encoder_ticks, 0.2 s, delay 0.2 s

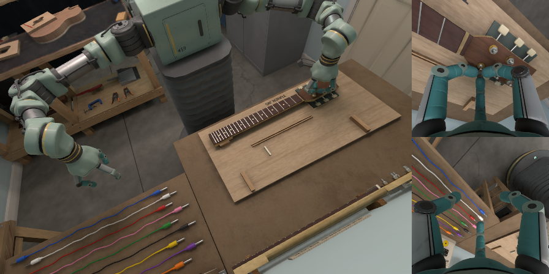R joints 92 77 -85 101 -129 119 52, 420 -483 165, 0 0 -100, -36 93 0, 80, tips 0 -48 147, 42 24 147, -42 24 147. L joints 52 65 -50 109 -146 124 147, 430 391 73, 0 0 -100, -88 47 0, 10, tips 0 12 132, 12 -7 132, -12 -7 132. Torso joints 396. Base. Camera 825 -177 739, -53 9 -84, 41 90 -16
3095,2925,1085,3193,582,3406,2640,80,0,-48,147,42,24,147,-42,24,147,2645,2787,1482,3292,389,3458,3720,10,0,12,132,12,-7,132,-12,-7,132,396,0,0,2048

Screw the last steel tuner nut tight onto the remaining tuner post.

3095,2925,1085,3193,582,3405,2640,80,0,-48,147,42,24,147,-42,24,147,2628,2783,1485,3288,388,3440,3726,6,0,11,132,9,-6,131,-10,-6,131,396,0,0,2048
